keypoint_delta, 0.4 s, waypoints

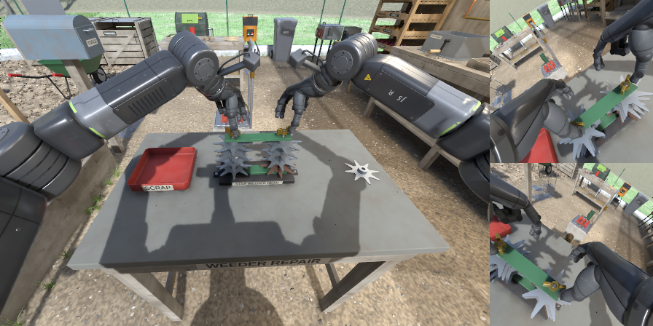R 122 276 496, -23 97 -6, -25 0 97, 70, tips 15 4 125, 24 89 126, 7 89 125, -10 40 66, -21 39 59. L -16 275 476, 23 97 -3, -17 0 -99, 70, tips 15 -4 125, 24 -89 126, 6 -89 125, -10 -41 66, -21 -39 60. Base. Head -3 34. Camera 454, 0 67 75, 100 -1 0

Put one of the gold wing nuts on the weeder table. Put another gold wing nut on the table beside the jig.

R479500471528506537529505473t500513500i500485500m500484500r500500500l501500501 L503501482466504532476504468t500488500i500515500m500516500l500500500 B500500500 E499500
